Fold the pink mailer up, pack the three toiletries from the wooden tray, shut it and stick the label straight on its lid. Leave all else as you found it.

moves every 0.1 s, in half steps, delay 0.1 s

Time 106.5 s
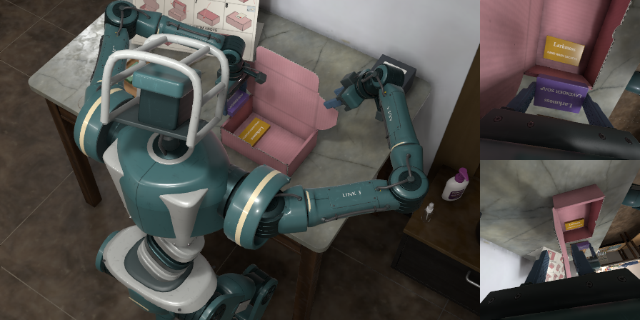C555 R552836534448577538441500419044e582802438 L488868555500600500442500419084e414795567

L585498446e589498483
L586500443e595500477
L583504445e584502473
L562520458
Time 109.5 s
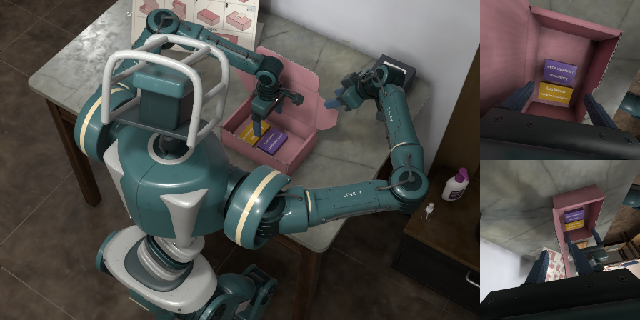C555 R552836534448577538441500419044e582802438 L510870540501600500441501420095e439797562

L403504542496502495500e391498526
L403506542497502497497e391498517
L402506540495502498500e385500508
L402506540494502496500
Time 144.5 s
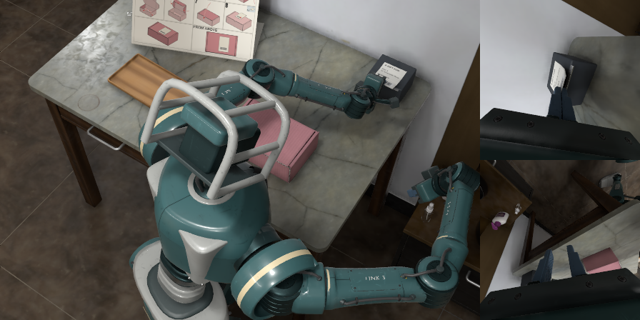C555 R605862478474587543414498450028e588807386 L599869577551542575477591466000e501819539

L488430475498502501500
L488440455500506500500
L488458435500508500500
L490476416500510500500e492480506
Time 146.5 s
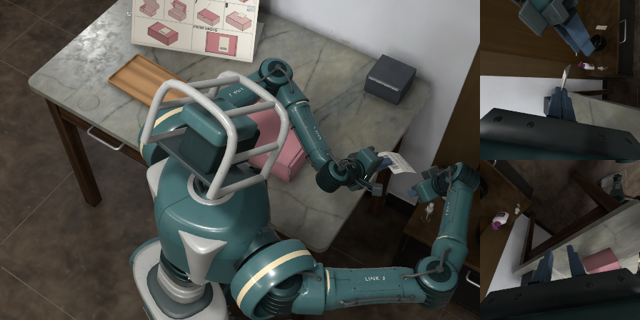C555 R605862478474587543414499450028e588807386 L587849487577544546463590477000e513810528

hold
hold
hold
B498502504
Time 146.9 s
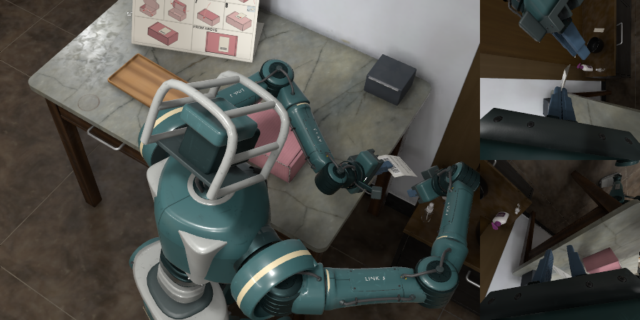C555 R605862478474587543414499450028e588807386 L587849485578544545462590478000e513811528

B494507515
B487514530
B480520545
B474525557
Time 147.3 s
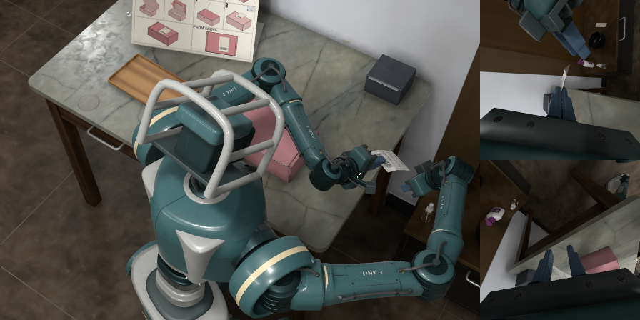C555 R601862482472586542415498447028e586807392 L583849489576544547463590477000e505811531

B470528565
B468529569
B468529570
B470528566
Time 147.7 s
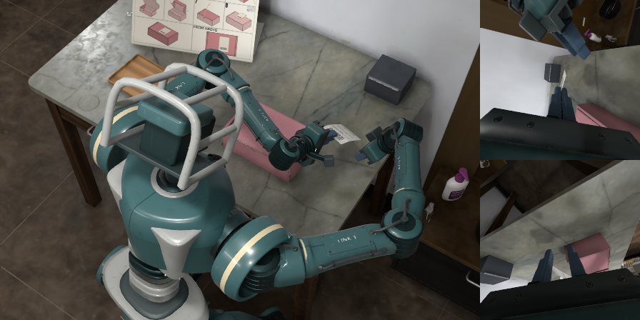C555 R568862511464587535428498431028e573807418 L549849514565544562468590469000e467811538

B474525558
B479520546
B486514532
B493507517
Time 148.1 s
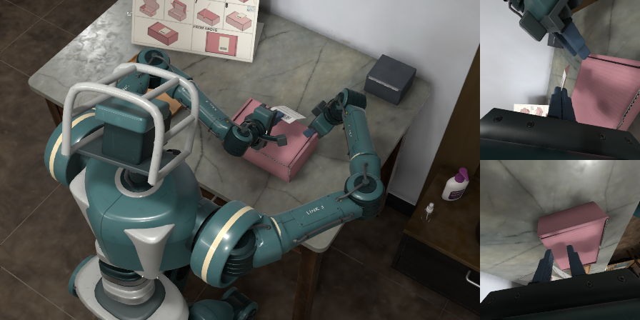C555 R536862530459587528441498419028e557807439 L516849529553544572474590464000e432811539

L503500501
hold
hold
hold
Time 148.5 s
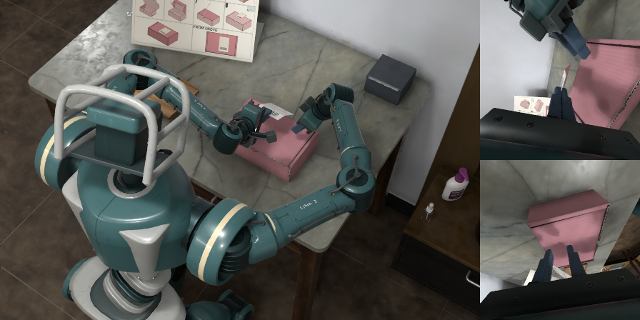C555 R531862532458587527443499418028e555807442 L511849531551544574475590464000e426811538

hold
hold
L500504500
L496524500
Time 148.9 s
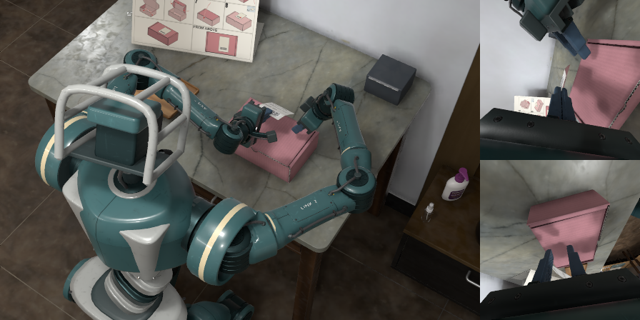C555 R531862532458587527443499418028e555807442 L511849531551544574475590464000e426811538

L493548499502500499500
L490556498
L491552495
L492542493
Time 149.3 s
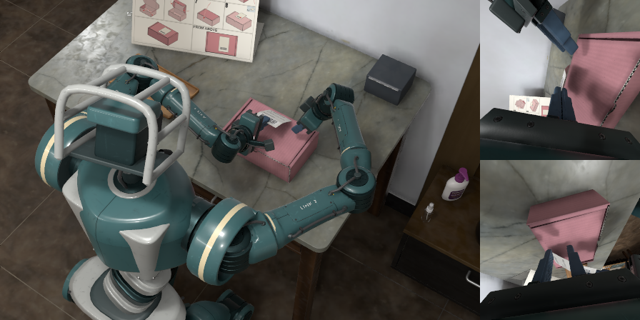C555 R531862532458587527443499418028e555807442 L510858531551543574476590464000e426815538

L491534489
L491528489
R495502502 L492528488500502500500
R473512517 L494528492e503508497
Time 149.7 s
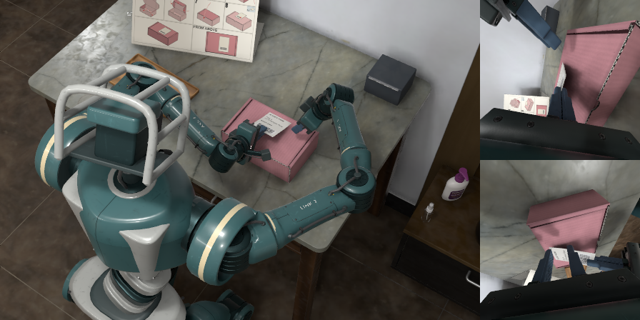C555 R531862532458587527443499418028e555807442 L508866529551543574476590464000e425820537

R447522533 L494528492
R435528541 L496528495
R437528540 L498528495
R448528530502500499500 L499516498
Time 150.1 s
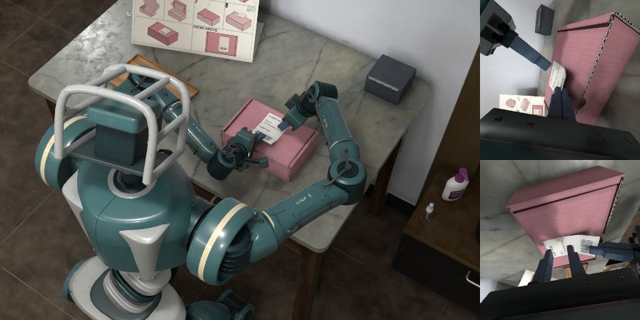C555 R519867539458587527443498418028e551809449 L507872527552543574475590464000e426823536

R463528521 L500504500500500500514
R481528511 L501494502
R495526504 L502490504
R502518499 L501494502
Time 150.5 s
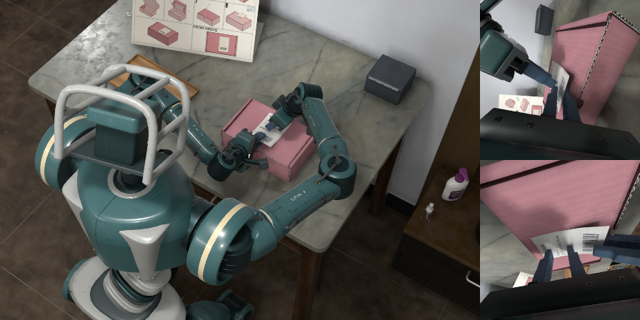C555 R513872543458587528443499418028e546813454 L507873527552543574476590465011e426824535

R502516499 L499496498
L491498484
R501514497 L480496470500500500508
R492502486 L474482461
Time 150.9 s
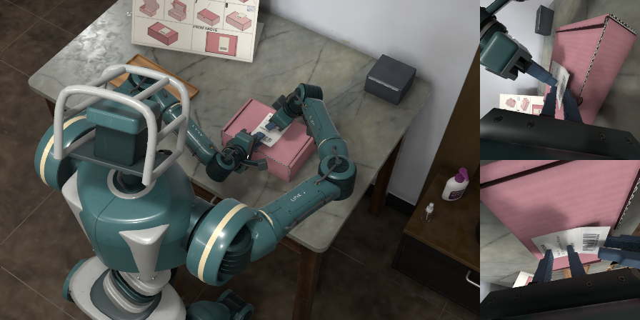C555 R513872543458586528443499418028e546813454 L505871525552543574475590465014e426824535

R483492473 L470462459500498500520
R474490461 L468442453e514478498
R472494458 L466430450500500500517
R480510472 L466426450
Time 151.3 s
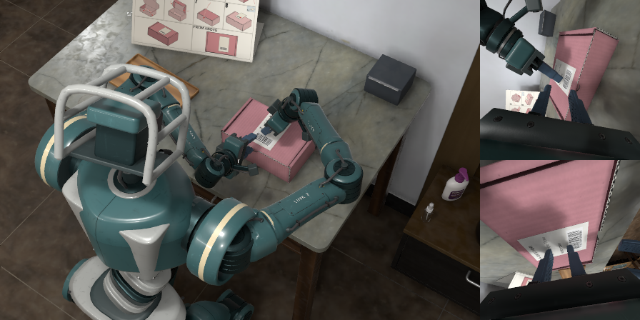C555 R508871537459587528443499418028e549811451 L498862515552543574476590464039e427822535

R492522488 L469432452e530454493
R498518496 L480456472e526452495
R499508498 L494484492e515476493
R503486497
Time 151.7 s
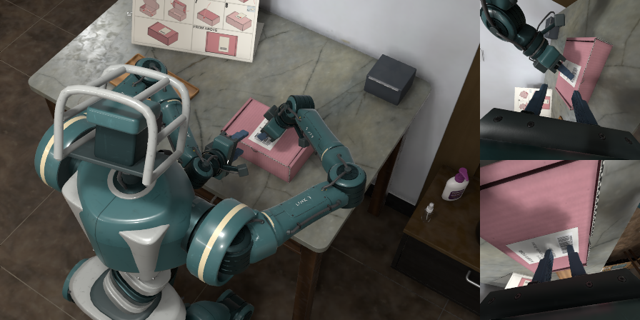C555 R507873534459586529443500418028e551812448 L493850507552543574476590464048e432814534

R507460492498500501511
R522436481
R535430466498500501519e525458462
R547428459
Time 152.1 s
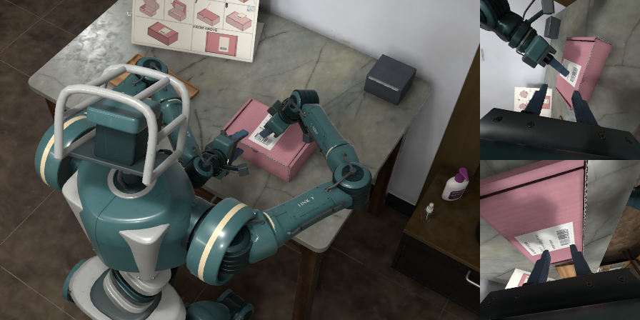C555 R510863531459586528443499418043e553808445 L493850508552543574476590464048e432814534

R550430455500500500512
R547436459
R541446464
R528464474498500501500
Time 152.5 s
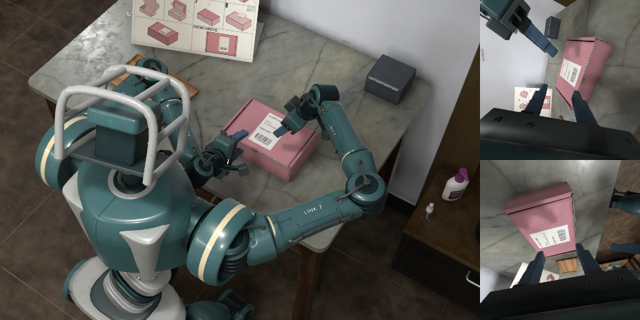C555 R520849522459587529443500418060e558800434 L493850508552543574476590464048e432814534

R516478486
R506492495
hold
hold
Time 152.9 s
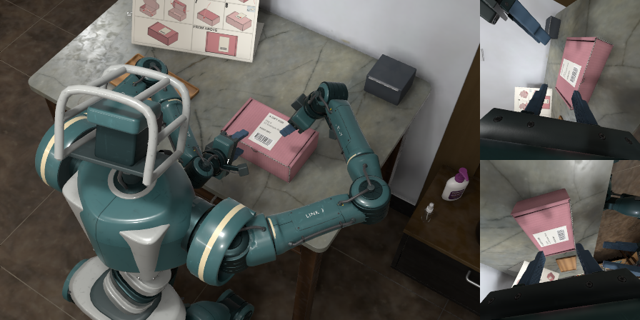C555 R524845519458587528443499418060e560798430 L493850508552543574476590464048e432814534

hold
R500500500
hold
hold
L502500499
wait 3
